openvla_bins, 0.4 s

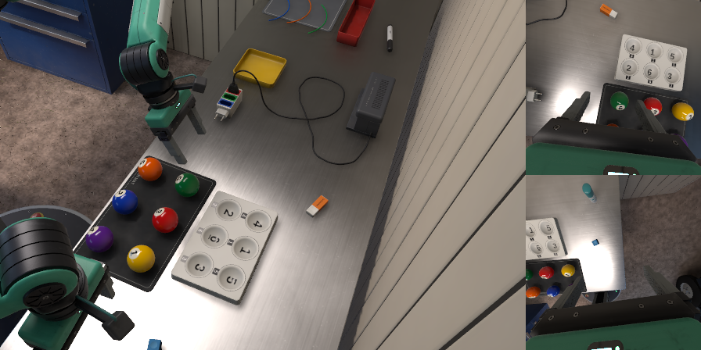R -248 217 647, -7 61 79, -30 75 -60, 110. L -158 -69 1020, 32 69 65, -36 72 -59, 85. Camera 927, 6 -61 -79

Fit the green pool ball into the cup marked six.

128 128 128 128 128 128 255 117 166 149 123 141 121 197
